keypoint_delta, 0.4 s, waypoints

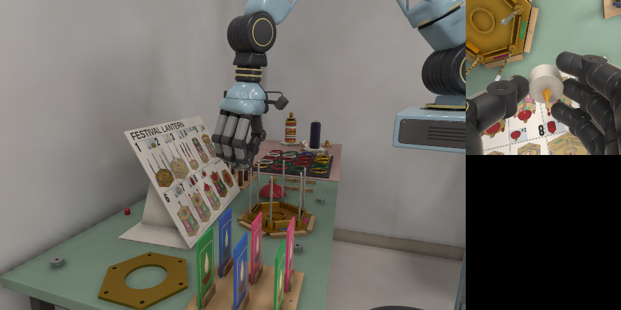R 23 159 707, -6 100 4, -64 -1 -77, 32, tips 0 -26 175, 30 21 176, 0 29 179, -30 20 176. Camera 357, 0 21 98, 100 0 0

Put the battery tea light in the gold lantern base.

R595524572489500491513501510t500506498i500500500m500490497r500500500
